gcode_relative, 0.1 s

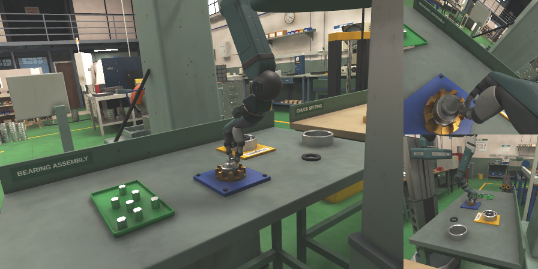R 383 147 59, -2 10 -100, 97 24 0, 7, tips 15 31 124, 16 60 125, 7 45 63. Base. Camera -348 425 318, 94 -24 -23, -27 -96 -9

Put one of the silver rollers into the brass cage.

G91 G1 X0.1 Y-0.5 Z0.2 A0.0 B0.0 C0.0 S6.9
M100 (thumb) -0.5 -4.6 1.0
M100 (index) -0.5 4.6 1.0
